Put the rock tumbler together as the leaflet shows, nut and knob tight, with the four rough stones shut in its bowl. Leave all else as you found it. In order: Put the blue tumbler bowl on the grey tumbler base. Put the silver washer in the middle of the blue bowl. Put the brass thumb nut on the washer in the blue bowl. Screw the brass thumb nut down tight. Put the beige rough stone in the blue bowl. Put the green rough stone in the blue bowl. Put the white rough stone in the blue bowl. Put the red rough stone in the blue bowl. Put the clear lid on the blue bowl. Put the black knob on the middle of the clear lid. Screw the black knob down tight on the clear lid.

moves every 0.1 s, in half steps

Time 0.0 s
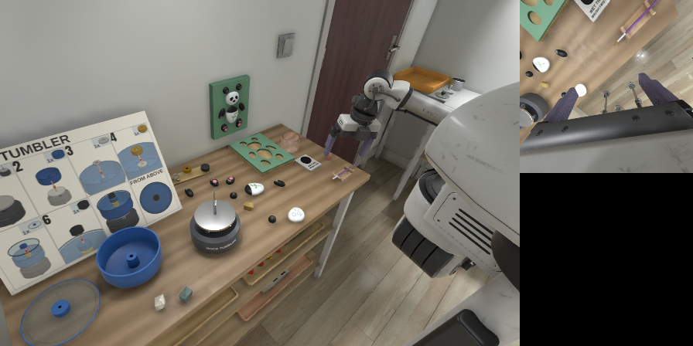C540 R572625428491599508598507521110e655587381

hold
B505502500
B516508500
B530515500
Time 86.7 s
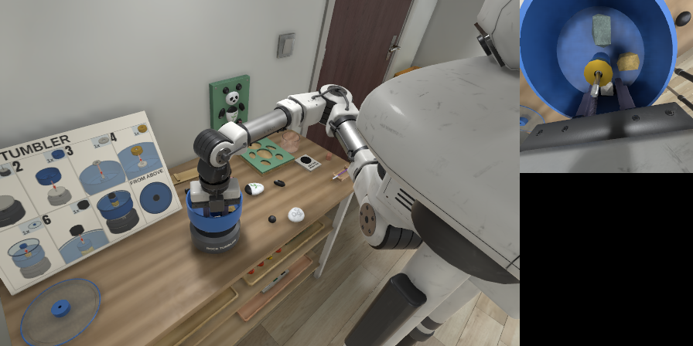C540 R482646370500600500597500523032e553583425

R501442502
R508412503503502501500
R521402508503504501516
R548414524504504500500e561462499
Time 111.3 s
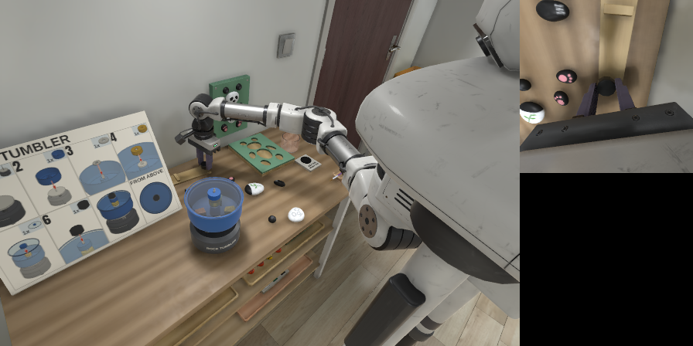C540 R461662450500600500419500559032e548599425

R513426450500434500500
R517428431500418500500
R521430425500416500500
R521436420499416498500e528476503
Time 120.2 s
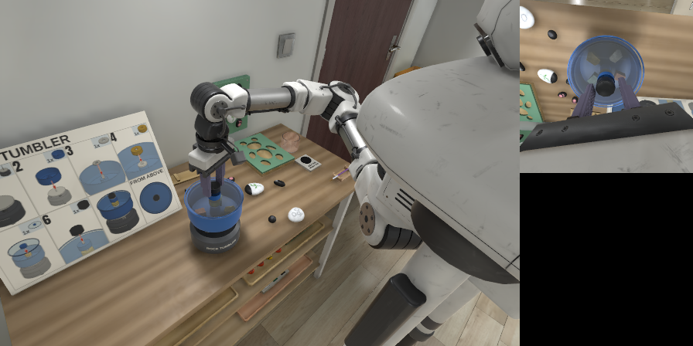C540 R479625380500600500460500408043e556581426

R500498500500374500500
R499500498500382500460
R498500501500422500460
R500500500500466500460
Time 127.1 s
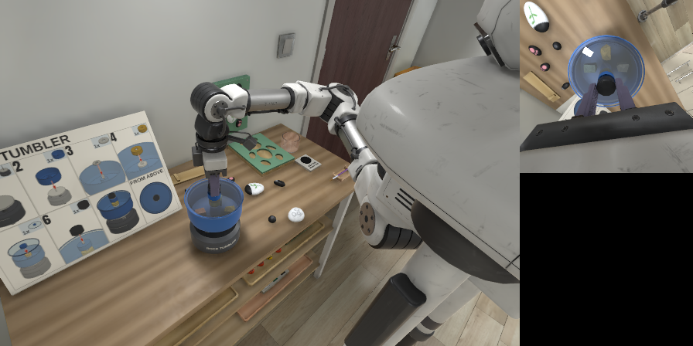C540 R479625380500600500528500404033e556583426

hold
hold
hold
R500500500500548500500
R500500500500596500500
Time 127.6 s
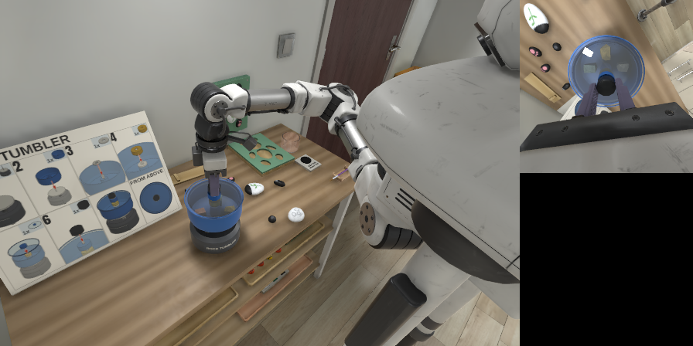C540 R479625380500600500526500403032e556582426

R500502500500624500500
R500502500500626500500e508454490
R500502500500626500500
R499502498500626500500
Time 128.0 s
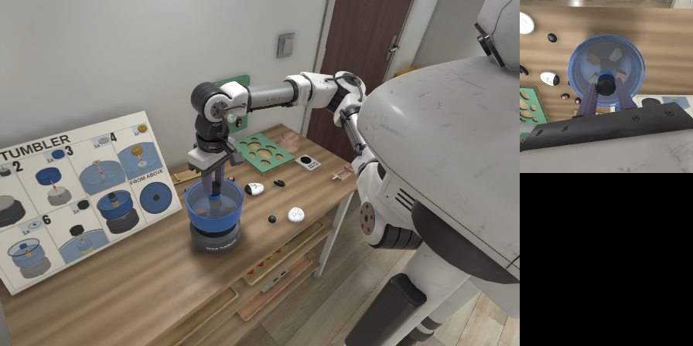C540 R479625380500600500437500422032e558573424

R499502498500626500500
R499502498500626500500e507466490
R499502498500626500500e500488496
R498502496500626500500e497498499
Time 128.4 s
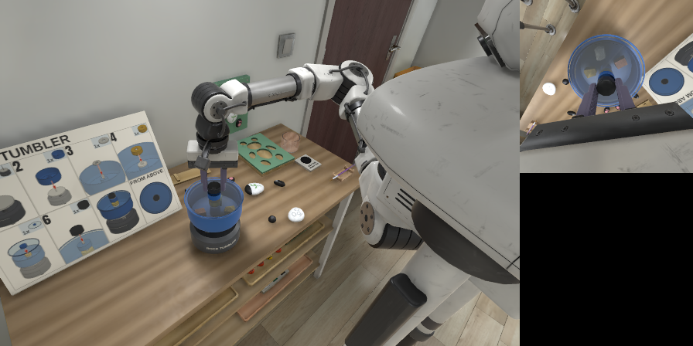C540 R479625380500600500400500498032e560567422

R497502497500626500500e495508502
R497502497498626501500
R497502497498626501500e496506502
R495502498500626500500
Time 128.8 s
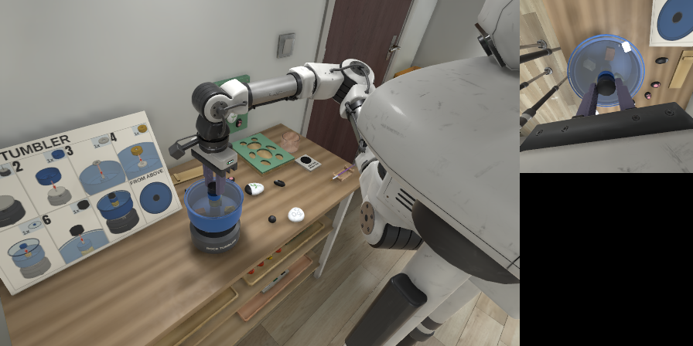C540 R480625380500600500434500575032e560566422

R495502498500626500500e495508502
R495502498500626500500e498502501
R495502498499626503500e497514503
R494502501501626502500e498502501
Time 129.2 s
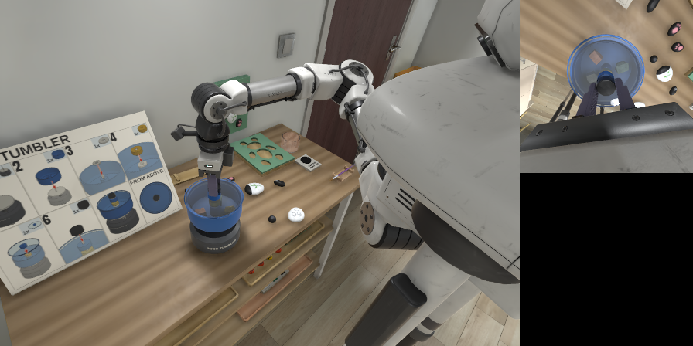C540 R480625380501600500515500599032e560567422

R494502501501626502500e498502501
R494502501501626502500e498502501
R494502501501628502500e498504501
R495502502501628502500e498504501
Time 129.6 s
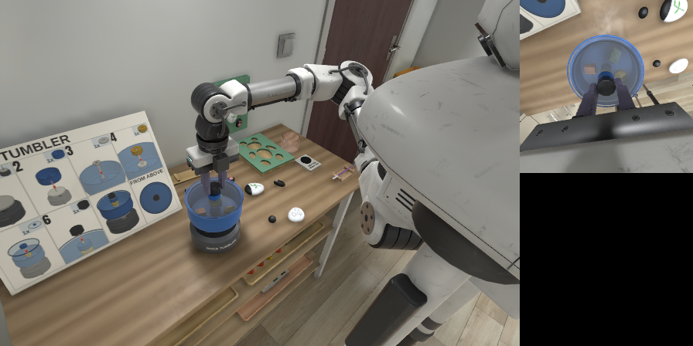C540 R480625379501600500585500552032e559567422

R495502502501626502500e501494497
R496502502501626502500e498504501
R496502502502626499500
R497502503502618499510e503476492
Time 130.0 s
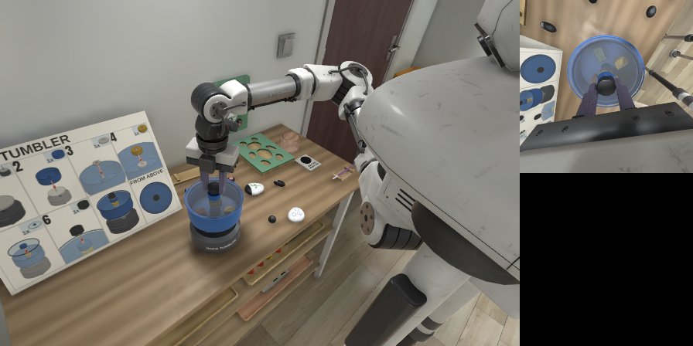C540 R479625379500600500595500468032e559567422

R497502503502578499500
R499502503500534500500
hold
hold
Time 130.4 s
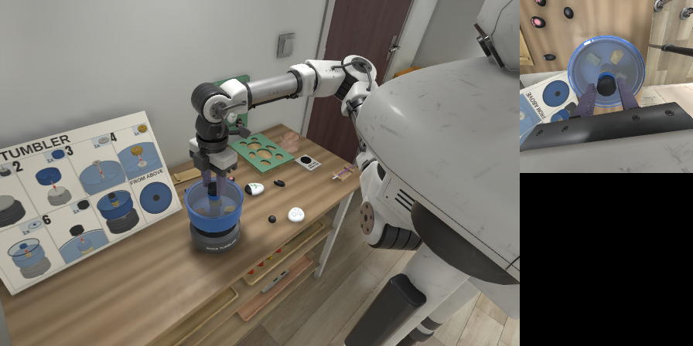C540 R479626380500600500578500437042e560563421

hold
R500500500502490499500
R500500500502450499500
R500500500500406500500
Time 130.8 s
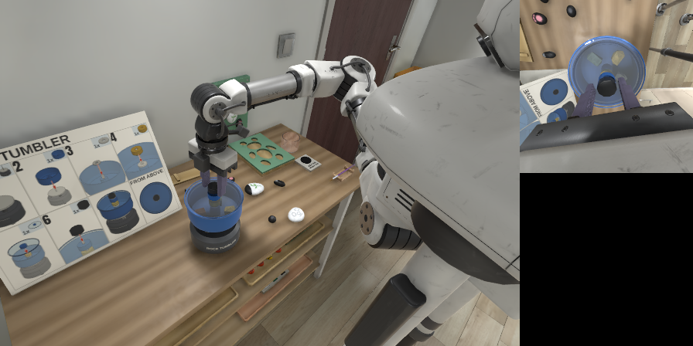C540 R479626380500600500585500447042e560564421

R500500500500380500500
R500500500500376500500e490552516
R499500498500374500500
R500502500500374500500
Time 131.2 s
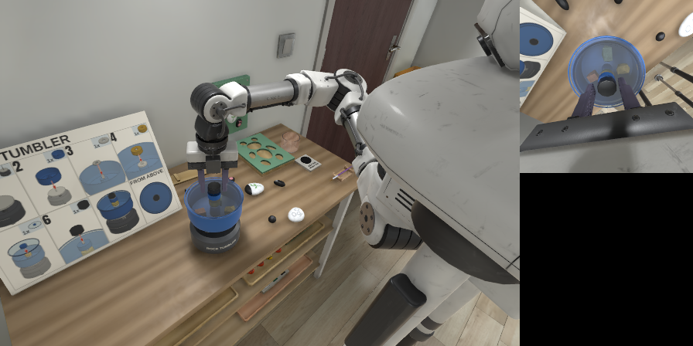C540 R479626380500600500598500518042e558574424

R500500500500374500500
R500500500500374500500
R500500500500374500500
R500500500500374500500e498506501
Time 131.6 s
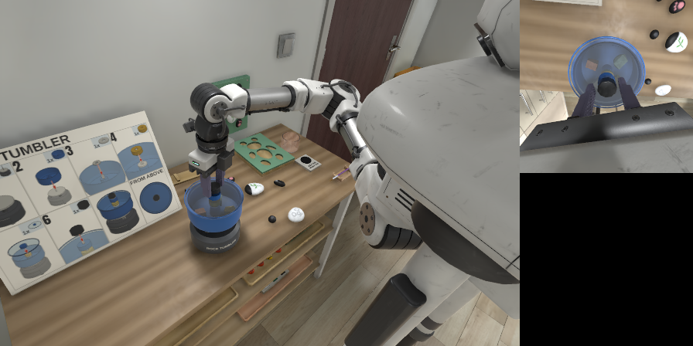C540 R479626380500600500540500592042e556581425

R500500500500374500500
R500500500500374500500e500500500
R500500500500374500500e502496499
R500500500500374500500
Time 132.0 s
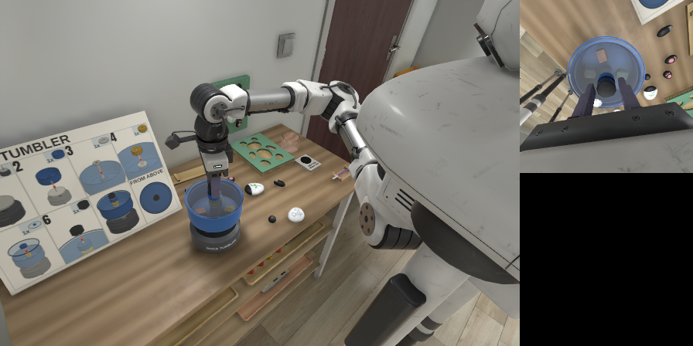C540 R479626380500600500456500590042e556581425

R500500500500374500500e500500500
R500500500500374500500e503498501
R500500500500374500500
R500500500500374500500e502494499
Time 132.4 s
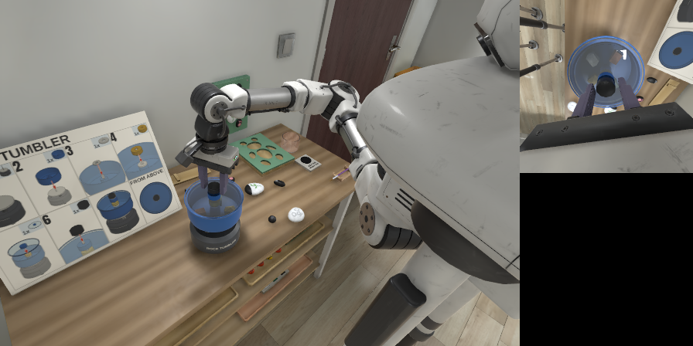C540 R479625380500600500403500524042e556581426

R498500501500374500500e502494499
R501498502500374500500
R502500499500374500500e500502500
R500500500500374500500e502494499
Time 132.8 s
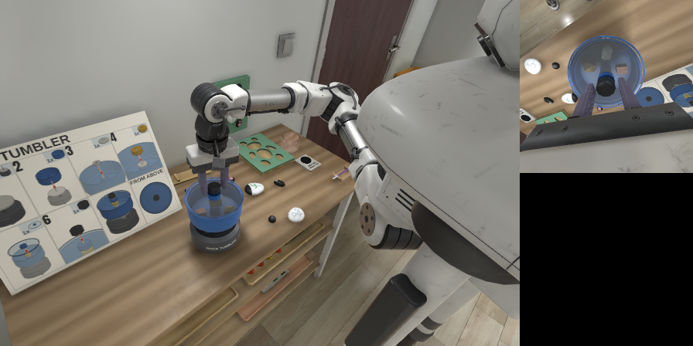C540 R479626380500600500419500442042e556582426

R500498500500374500500
R499500498500374500500e497500499
R498502501500374500500e497500499
R500500500502382499460
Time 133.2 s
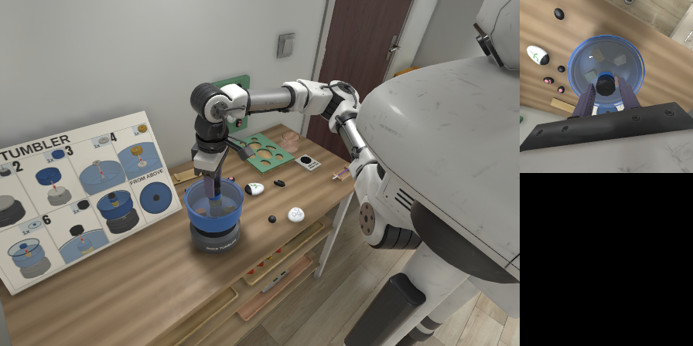C540 R479625380500600500481500402042e556581425

R500500500500422500460
R500500500500466500460
hold
hold
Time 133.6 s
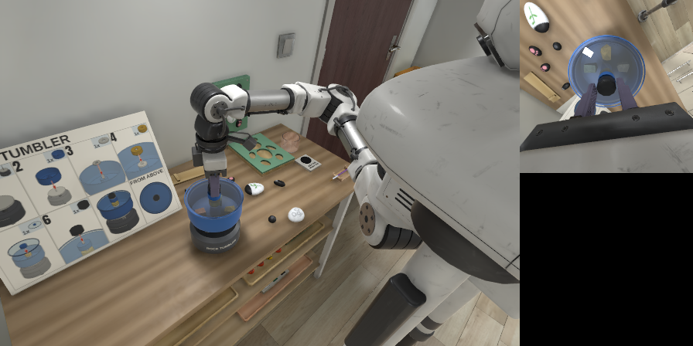C540 R479625380500600500527500404037e556583426

R500500500500502500467
hold
hold
hold
hold
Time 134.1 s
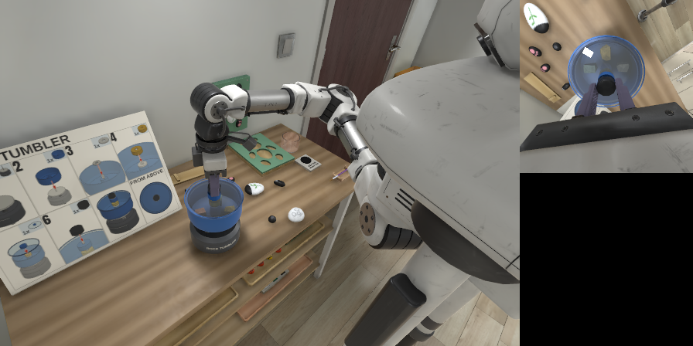C540 R479625380500600500526500404032e556583426

R500502500500548500500
R500506500500598500500
R500508500500626500500
R500510500500626500500
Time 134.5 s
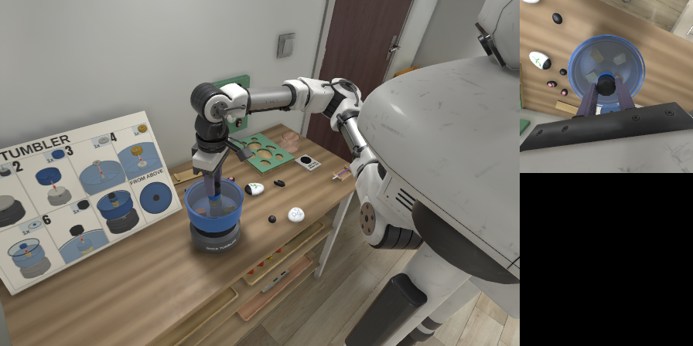C540 R479625380500600500474500403032e557579425

R500512500500628500500
R499516498500628500500
R499516498500628500500
R499516498500628500500
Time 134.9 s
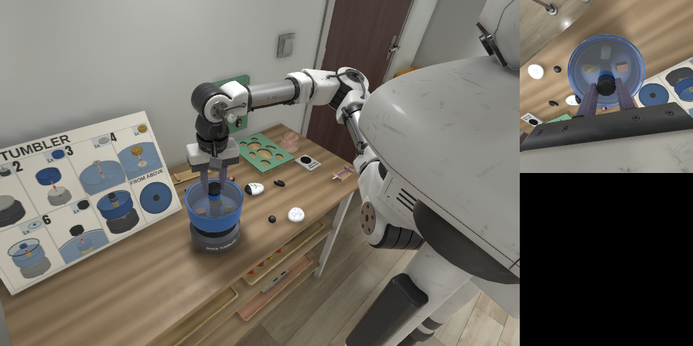C540 R479626380500600500405500468032e559572424

R499516498500628500500
R498516496500628500500e500488496
R497516497500628500500e500498500
R497516497498628501500e495516504
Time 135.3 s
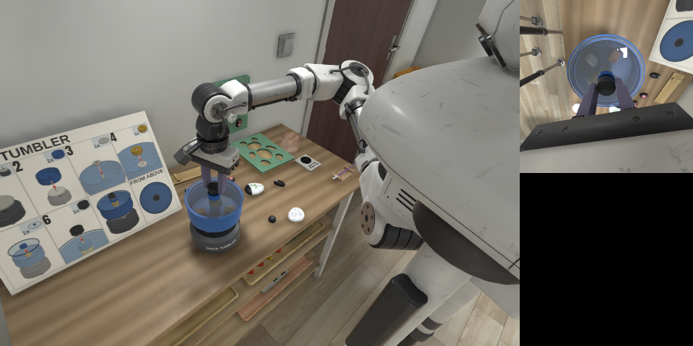C540 R480626380500600501415500553032e560567422

R497516497498628501500e497500499
R495516498498626501500e497512503
R495516498498626501500e498504501
R495516498500628500500e498512505
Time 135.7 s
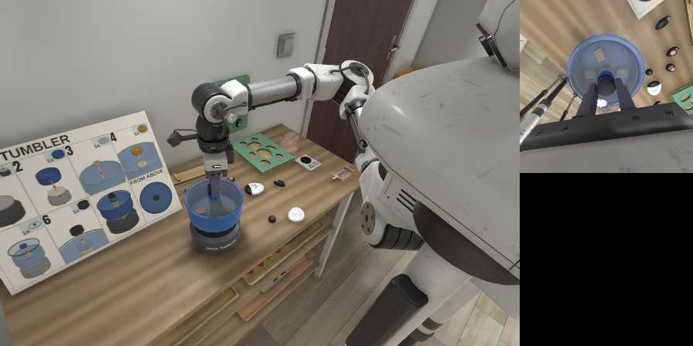C540 R480626380501600500486500599032e560567422

R495516498501628502500e496506502
R494516501501620502500
R494516501501580502500
hold
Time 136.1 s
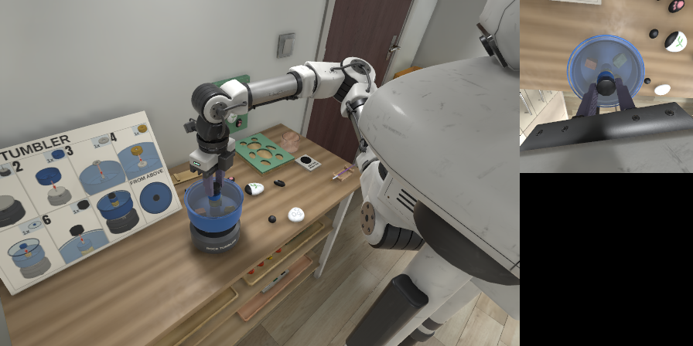C540 R480626380500600500552500586032e560565421

hold
R494516501500500500500
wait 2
R495516502500548500500e495526509
R495516502501598502500e497522508
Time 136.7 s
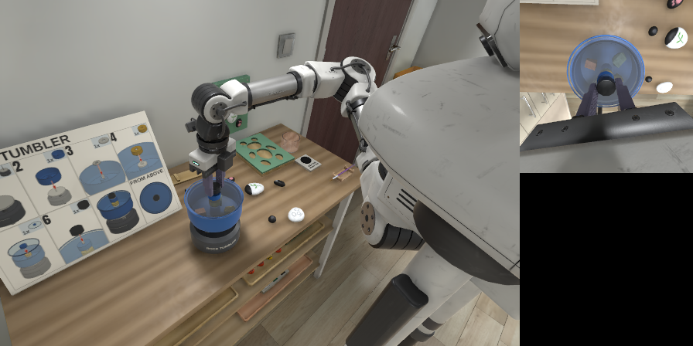C540 R480626380501600500560500580032e560566422

R495516502501626502500e497522508
R495516502500628500500e498500501
R495516502500628500500e497510503
R496516502500620500500e500502500
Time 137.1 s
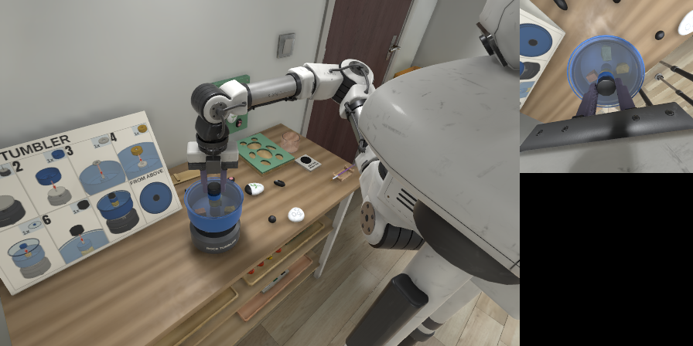C540 R479626379500600500600500505032e559567422

R497516503500580500500e500502500
hold
R497516503500508500500
hold
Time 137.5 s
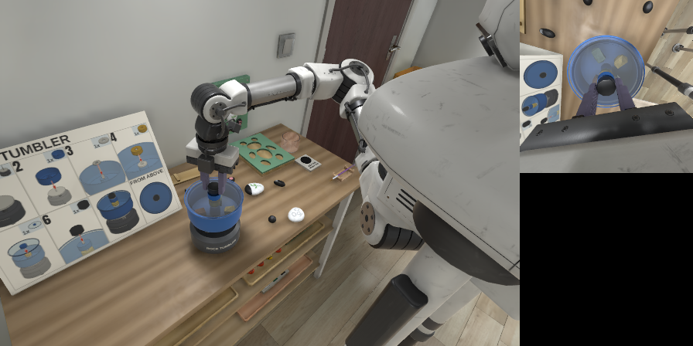C540 R479626379500600500595500470032e559566422

hold
hold
R497516503500546500500
R497516503500586500500
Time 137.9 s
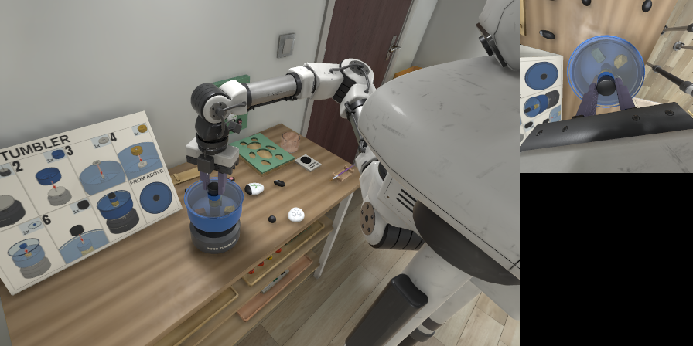C540 R479626379500600500592500461032e560565421

R499516503500574500500
R499516503
hold
hold
R499508503
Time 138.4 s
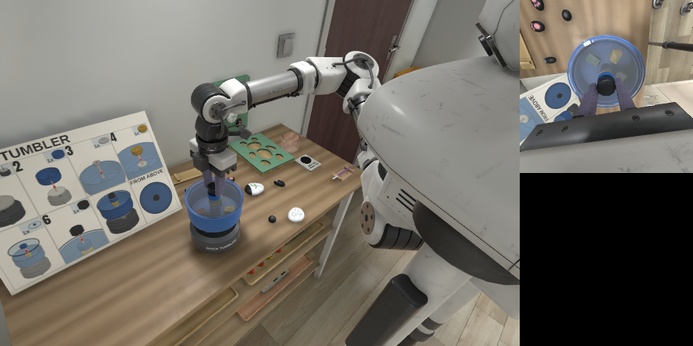C540 R479626379500600500575500433032e560561420

R499502503500500500510
R499500503
hold
hold
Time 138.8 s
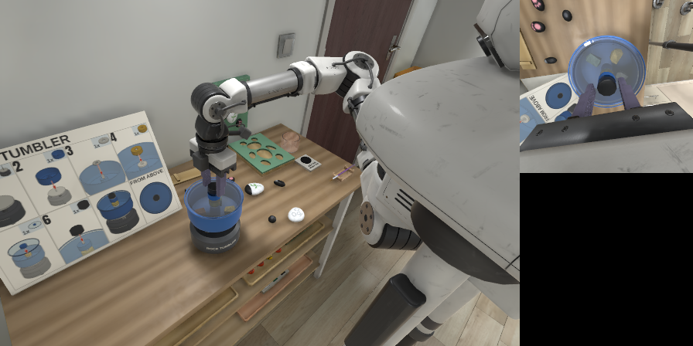C540 R479626380500600500574500433042e560561420

R500500500500492500500
R499500498500450500500e496526511
R499500498500406500500
R500502500500380500500
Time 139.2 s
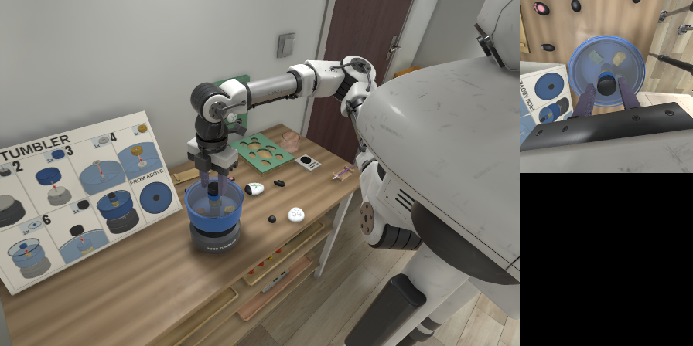C540 R479625380500600500591500460042e560565421

R500502500500376500500
R500502500500374500500
R500500500500374500500e491546513
R500500500501374502500
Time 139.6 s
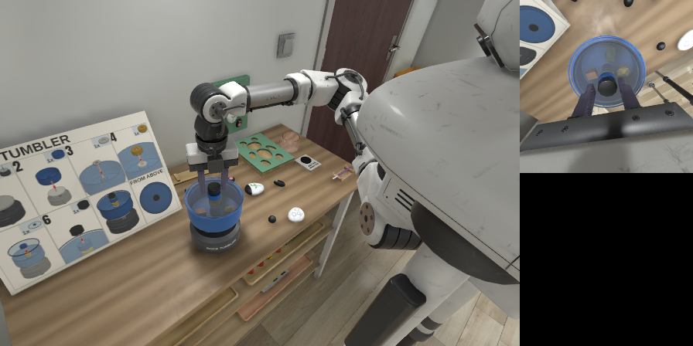C540 R479626380500600500590500543042e558574424

R500500500501374502500
R500502500500374500500
R500502500500374500500
R500502500500374500500e498506501
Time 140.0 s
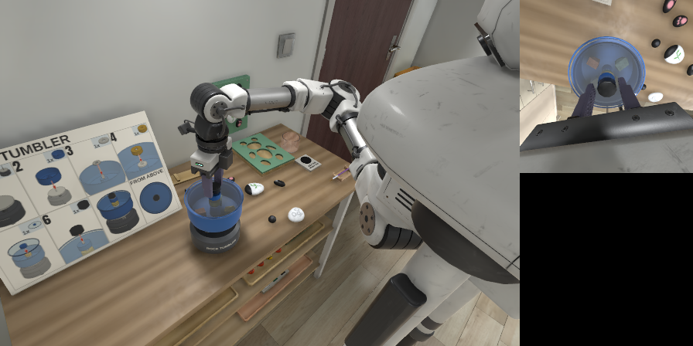C540 R479626380500600500535500593042e556581425

R500500500500374500500
R500498500500374500500e500498500
R500500500500374500500e502494499
R501500502500374500500
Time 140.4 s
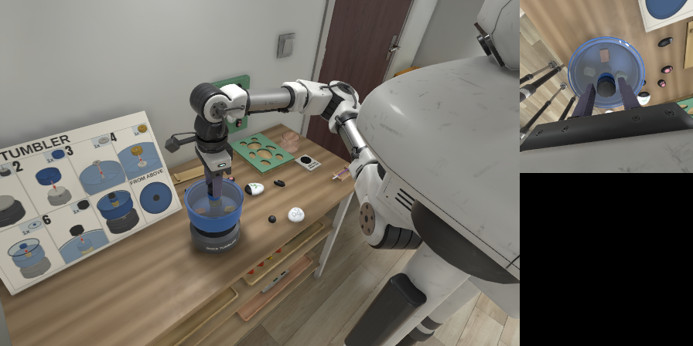C540 R479626380500600500442500582042e556580425

R500500500500374500500e500500500
R500502500500374500500e500500500
R500500500500374500500
R500500500500374500500e502494499
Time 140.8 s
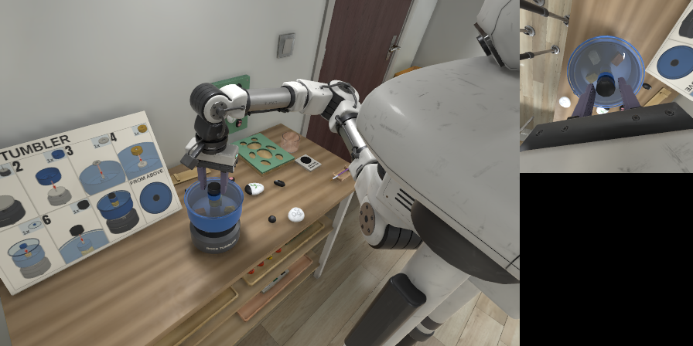C540 R479626380500600500400500509042e556581426

R500500500500374500500
R500500500500374500500e500500500
R499502498500372500500e502494499
R500500500500374500500
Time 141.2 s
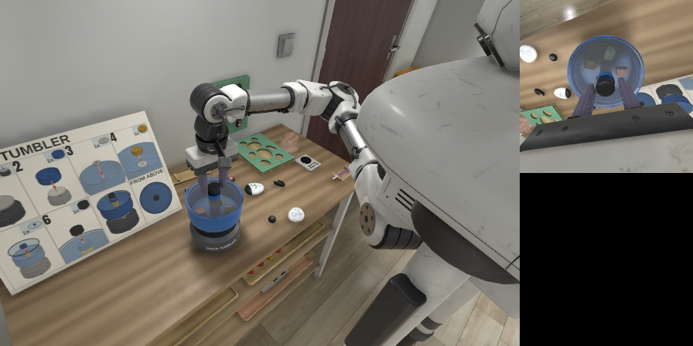C540 R479626380500600500429500429042e556581425

R500500500500374500500
R500500500500374500500e500500500
R500502500500382500460
R503498501500422500460
